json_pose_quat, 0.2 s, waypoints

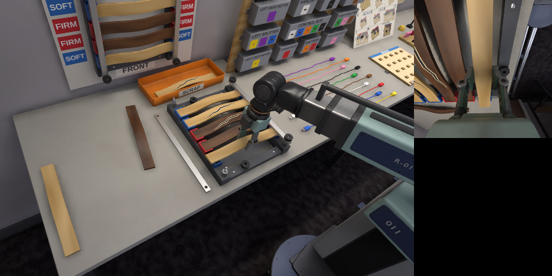R 236 -501 837, 5 1 -100, -1 100 1, 35. Base. Camera 726 -148 1517, -43 -47 -77, -84 53 14
{"arm": {"position": [0.236, -0.501, 0.837], "rotation": [0.028, -0.003, 1.000, 0.003], "gripper": 0.035}, "base": [0.000, 0.000, 0.000]}

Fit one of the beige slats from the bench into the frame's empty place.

{"arm": {"position": [0.223, -0.501, 0.836], "rotation": [0.032, -0.005, 0.999, 0.000], "gripper": 0.000}}
